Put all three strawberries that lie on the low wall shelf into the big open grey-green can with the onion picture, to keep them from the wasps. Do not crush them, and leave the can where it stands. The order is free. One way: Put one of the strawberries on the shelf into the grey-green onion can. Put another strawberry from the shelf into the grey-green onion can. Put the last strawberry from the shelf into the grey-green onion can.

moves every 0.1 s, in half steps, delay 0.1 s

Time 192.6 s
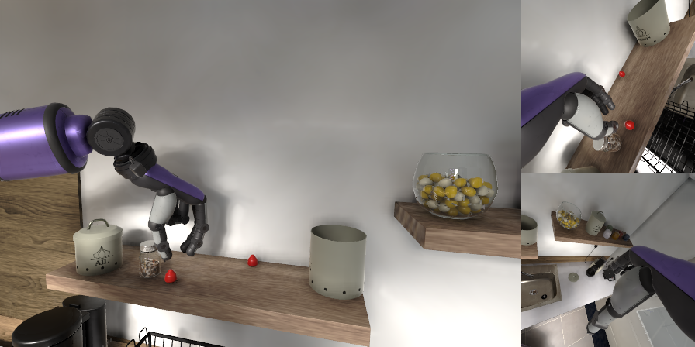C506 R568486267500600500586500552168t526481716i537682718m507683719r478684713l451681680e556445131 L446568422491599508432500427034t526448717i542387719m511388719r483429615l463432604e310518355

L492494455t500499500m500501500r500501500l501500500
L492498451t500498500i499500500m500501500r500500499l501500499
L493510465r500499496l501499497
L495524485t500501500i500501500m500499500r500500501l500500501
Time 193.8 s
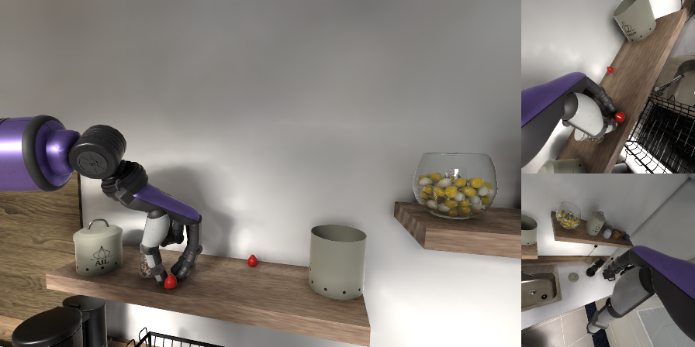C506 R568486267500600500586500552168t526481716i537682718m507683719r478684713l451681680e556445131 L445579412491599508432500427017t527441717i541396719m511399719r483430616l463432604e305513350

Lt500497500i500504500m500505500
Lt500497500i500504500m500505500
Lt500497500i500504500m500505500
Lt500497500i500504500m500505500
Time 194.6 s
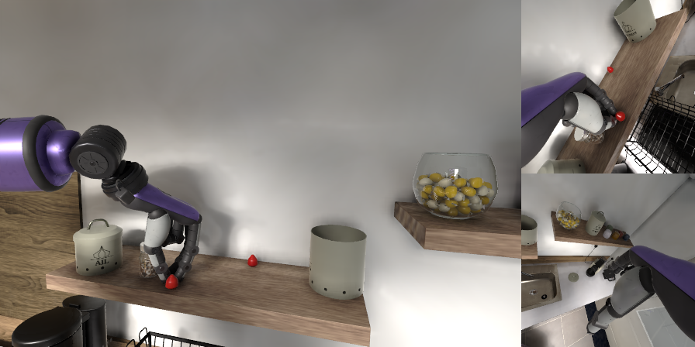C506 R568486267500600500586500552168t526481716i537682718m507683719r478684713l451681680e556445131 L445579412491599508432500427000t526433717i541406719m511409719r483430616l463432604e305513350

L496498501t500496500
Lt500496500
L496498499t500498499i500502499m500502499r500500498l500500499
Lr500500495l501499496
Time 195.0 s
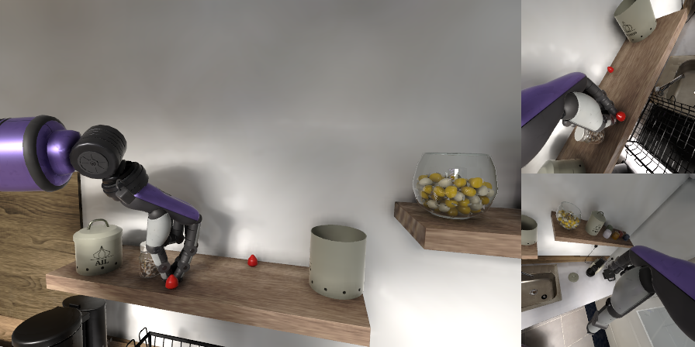C506 R568486267500600500586500552168t526481716i537682718m507683719r478684713l451681680e556445131 L445579412491599508432500427000t526429717i542409719m511409719r483430615l463432604e305513350

Lt500499499r500500495l501499495
L497490496500502500500t501500500i500499500m500499500l501500497
L497476496500504500500t500508500i501491501m500491500r500500501l500501501
L494460493500508500500t500516501i501483502m500482501r500500504l500500503
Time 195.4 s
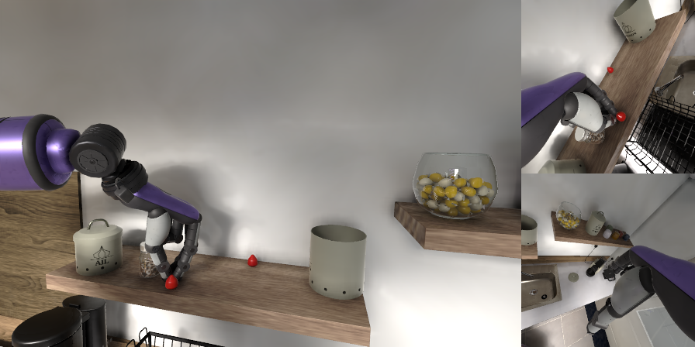C506 R568486267500600500586500552168t526481716i537682718m507683719r478684713l451681680e556445131 L445578412491599508431500427000t527430717i542409719m511408719r483430611l463431600e305513350

L492446483500514500500t500517501i500481501m500481501l500500503
L491448469502518500500r499500503l500500503
L489464455500516500500i499495499e521526524
L489486457500512500500
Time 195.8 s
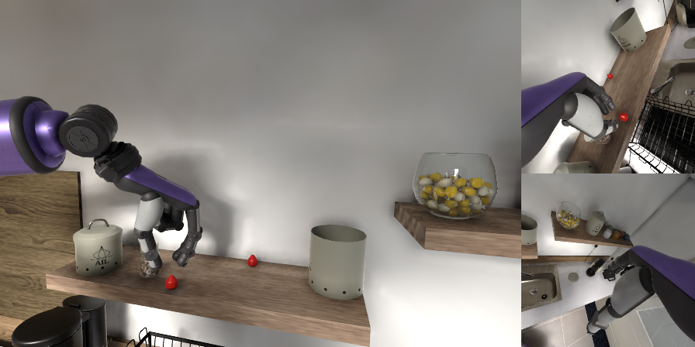C506 R568486267500600500586500552168t526481716i537682718m507683719r478684713l451681680e556445131 L444568407492599510424500435033t527447718i542389720m511388720r483430615l462432604e303512348

L492506471500508500500l501500500
L495512485498504500500
hold
hold
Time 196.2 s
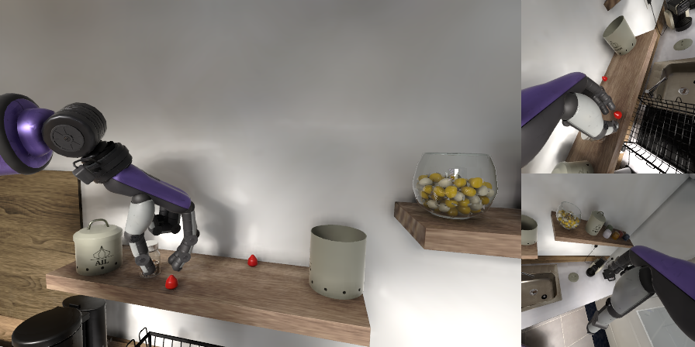C506 R568486267500600500586500552168t526481716i537682718m507683719r478684713l451681680e556445131 L444568402493599511420501439034t527448718i541388719m511388720r482430616l463432604e300511344

hold
hold
hold
hold
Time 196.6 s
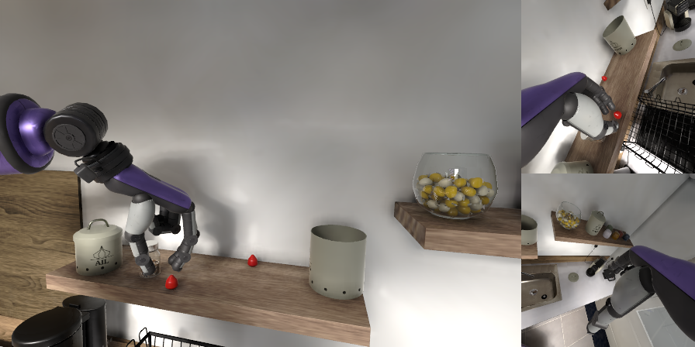C506 R568486267500600500586500552168t526481716i537682718m507683719r478684713l451681680e556445131 L444568401493599510421500439034t527448718i541388719m511388720r482430616l463432604e300512344

hold
L494498499
L494498499
hold
hold
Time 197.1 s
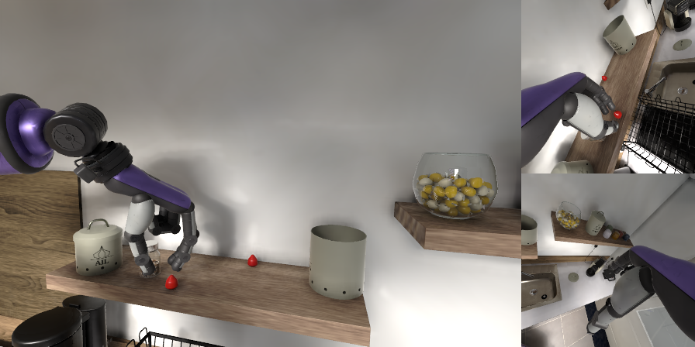C506 R568486267500600500586500552168t526481716i537682718m507683719r478684713l451681680e556445131 L443568402493599510421500439034t527448718i541388719m511388720r482430616l463432604e300512344

L507510503500502502500t500499500i500501500m500501500
L514524507
L516536507
L511540506t499495500i500503500m500505500
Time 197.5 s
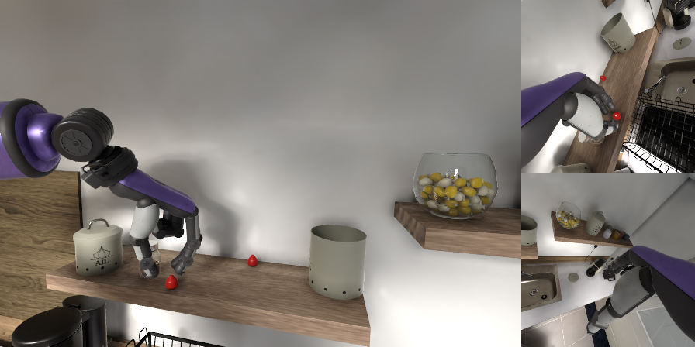C506 R568486267500600500586500552168t526481716i537682718m507683719r478684713l451681680e556445131 L446572403492599509420499440032t527447718i541389719m511388720r482430616l463432604e302513346

L504534501t499494500i500504500m500506500
L498522498502502498500t500495500i500505500m500506499
L495508497t500495499i500505500m500506499
Lt500495500i500505500m500506500
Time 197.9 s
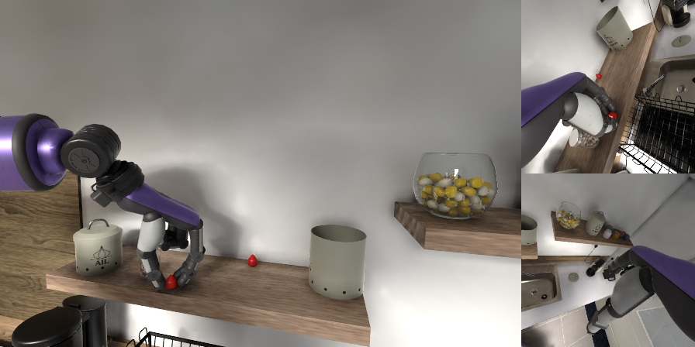C506 R568486267500600500586500552168t526481716i537682718m507683719r478684713l451681680e556445131 L447579404492599510420499440020t526441718i541395719m511396719r482430616l463432604e303513348

Lt500501500i500505500m499500500
Lt500499500i500501500m500501500
Lt500495498m500503498r500499498l501500498
Lm500503499r500499495l501499496
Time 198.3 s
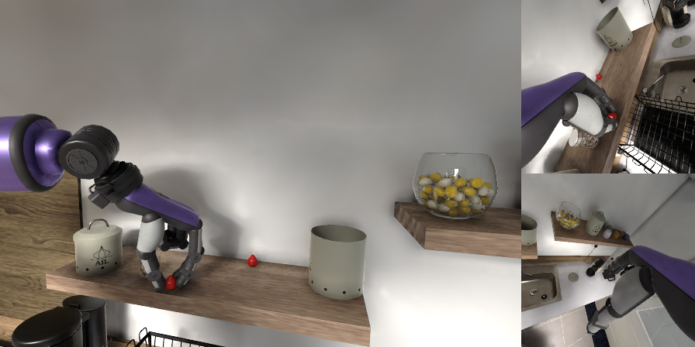C506 R568486267500600500586500552168t526481716i537682718m507683719r478684713l451681680e556445131 L447579403492599510420500440018t526441718i542398720m511397720r482430615l463432604e302513347

L496496499i500501499r500500495l501499495
L500484500t500496499r500500495l500499496
L504470501m500503499r500499496l500499497
L518454500502500500500
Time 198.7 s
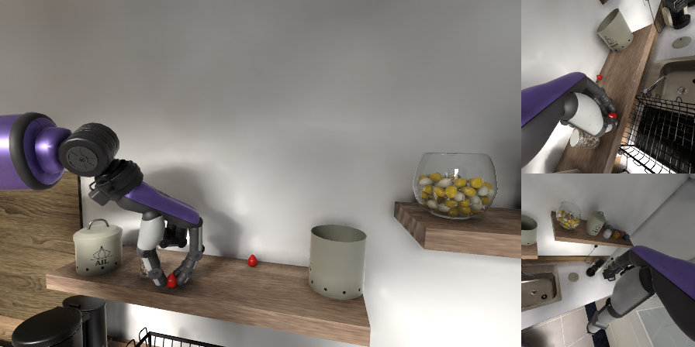C506 R568486267500600500586500552168t526481716i537682718m507683719r478684713l451681680e556445131 L448577404493599510420500440017t526440717i542397719m511397719r483430609l463430598e303513347

L533444501
L543448501504500499500r500499498l501500499
L550456504
L552462503502502500500
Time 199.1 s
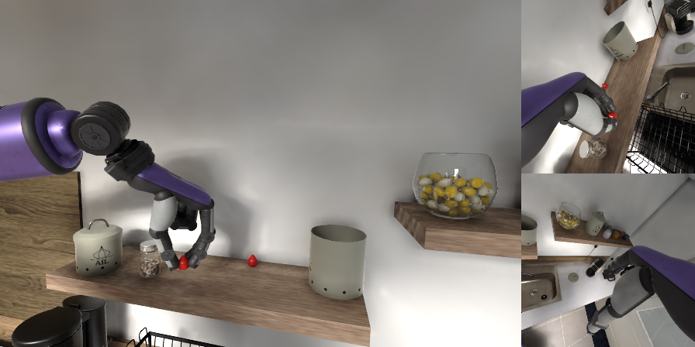C506 R568486267500600500586500552168t526481716i537682718m507683719r478684713l451681680e556445131 L456566404494599511420502440017t526440717i542397719m511397720r483428607l462430597e310519355

L552466503504502497500
L554470503e642618584
L556470503504500499500
L564470501504500499500
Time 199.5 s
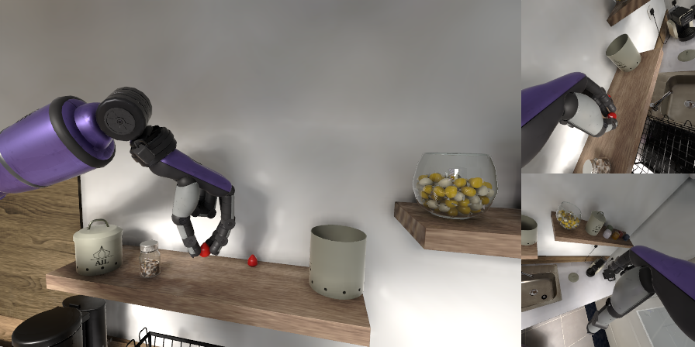C506 R568486267500600500586500552168t526481716i537682718m507683719r478684713l451681680e556445131 L470557406495599513420504440017t526440717i542397719m511397720r483428606l463430596e334539372

L572470503504502499500
L580468503506502499500
L589466504507502496500
L595464503
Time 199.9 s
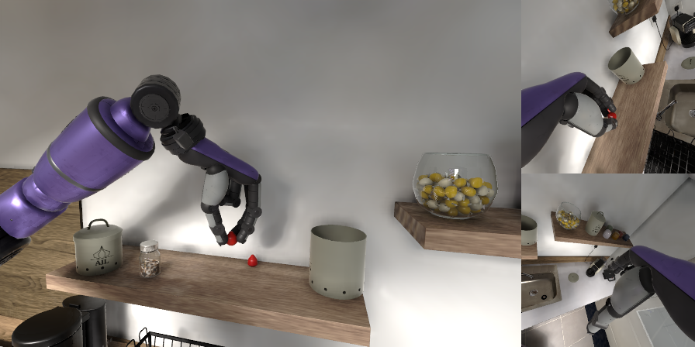C506 R568486267500600500586500552168t526481716i537682718m507683719r478684713l451681680e556445131 L485551407497599515420506441017t526440717i542397719m511397720r483428606l463430596e355549379

L595464503507500496500
L597466502509500494500
L597468502509502494500
L595470503509502494500e614496496
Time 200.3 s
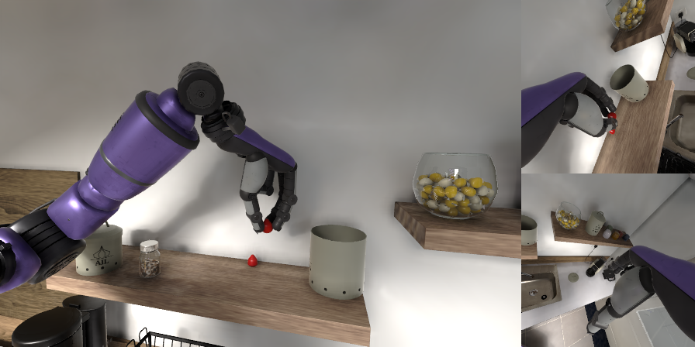C506 R568486267500600500586500552168t526481716i537682718m507683719r478684713l451681680e556445131 L507544409498599517420509441017t526440717i542397719m511397720r483428606l463430596e383552382

L595472503509500492500e605494492
L597474504511500492500e606492488
L599480504511502492500
L595488503
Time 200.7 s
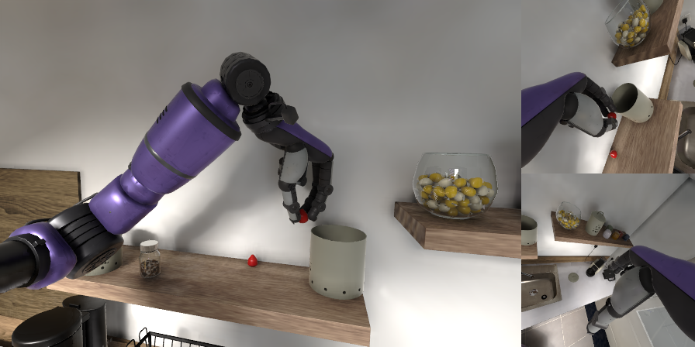C506 R568486267500600500586500552168t526481716i537682718m507683719r478684713l451681680e556445131 L528539411499598520420511442017t526440717i542397719m511397720r483428606l463430596e405548381

L589500504509500492500
L568512502
L536522498
L512520499506502491500
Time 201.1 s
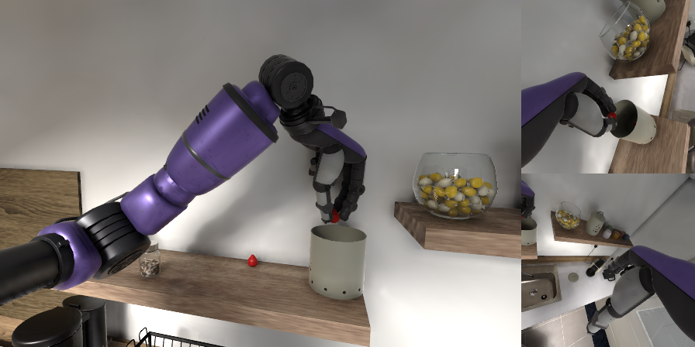C506 R569486267500600500586500552168t526481716i537682718m507683719r478684713l451681680e556445131 L546540412500598522420513442017t526440717i542397719m511397720r483428606l463430596e420546378

L500510498
hold
L497498496500500498500
hold
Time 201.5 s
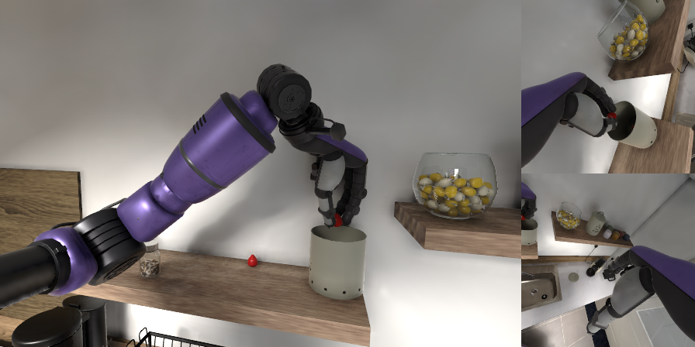C506 R568486267500600500586500552168t526481716i537682718m507683719r478684713l451681680e556445131 L547542412504597524420517443017t526440717i542397719m511397720r483428606l463430596e419550378

hold
hold
L495514497
L495532495
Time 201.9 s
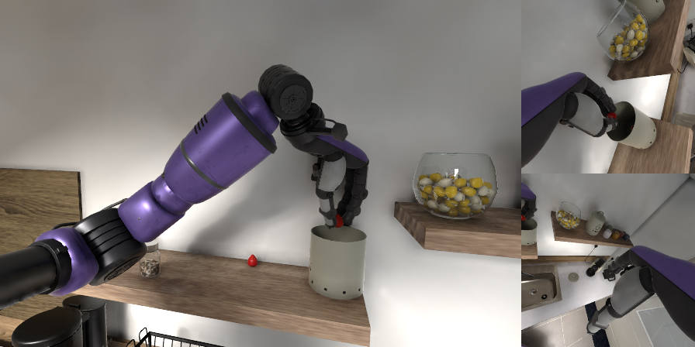C506 R568486267500600500586500552168t526481716i537682718m507683719r478684713l451681680e556445131 L547543412504597524420517443017t526440717i542397719m511397720r483428606l463430596e418550378

L497546495
L497548496
L499540496
L498526498t501497500
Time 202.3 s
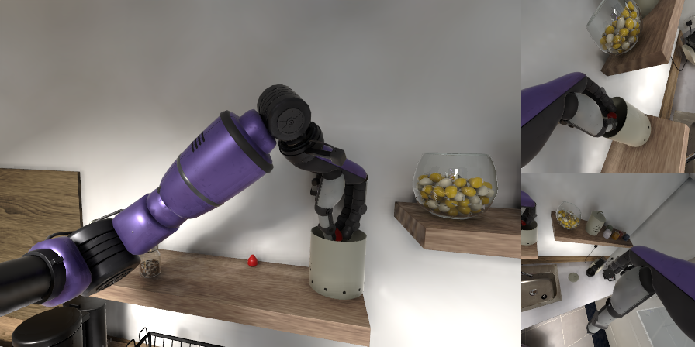C506 R568486267500600500586500552168t526481716i537682718m507683719r478684713l451681680e556445131 L547554411504597524420518443017t526440717i542397719m511397720r483428606l463430596e415557379

L497508496t500499500m500501500
L495500497t500501500i500499500m500499500
Lt500502500i500497500m500497500
L498498498t500502500
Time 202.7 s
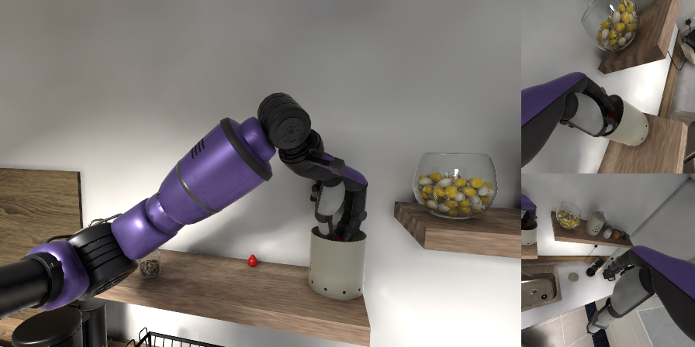C506 R568486267500600500586500552168t526481716i537682718m507683719r478684713l451681680e556445131 L547555411504597524420517443020t527442718i542396719m511396720r483428606l463430596e414557379

Lm500497500r500500501l500500501e523494495
Lr500500503l500501503
Lr500500503
Li500499500m500498500r500500503l501501503
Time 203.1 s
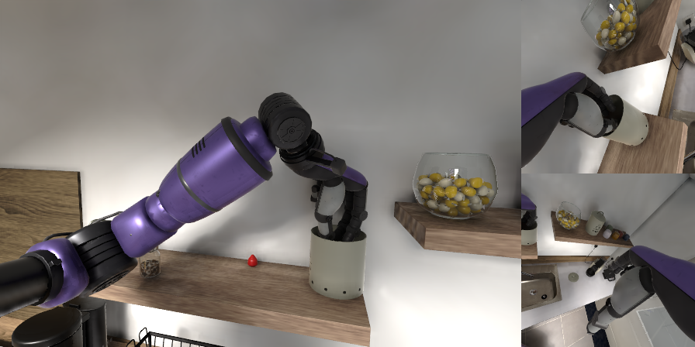C506 R568486267500600500586500552168t526481716i537682718m507683719r478684713l451681680e556445131 L547555411503597524420517443022t527442718i542394719m511394719r483429608l462430598e414556379

Lr500501502
hold
hold
Lt499502499
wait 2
L497498496t500503501
